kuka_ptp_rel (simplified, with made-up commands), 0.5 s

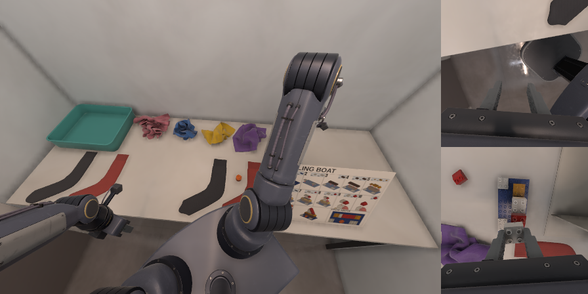R joints 26 26 -49 100 18 44 38, 229 -583 176, 0 -1 -100, -88 48 0, 31. L joints -29 14 -25 137 -25 35 -27, 293 198 201, 0 0 -100, -80 -60 0, 44. Torso joints 588. Base. Head -33 55. Camera 33 -40 812, 49 -31 -82, -54 -84 0

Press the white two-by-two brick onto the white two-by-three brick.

R: PTP_REL {A1 7.29, A2 3.49, A3 1.35, A4 -2.54, A5 5.24, A6 -0.25, A7 -0.87}
R: GRIP(0.0)
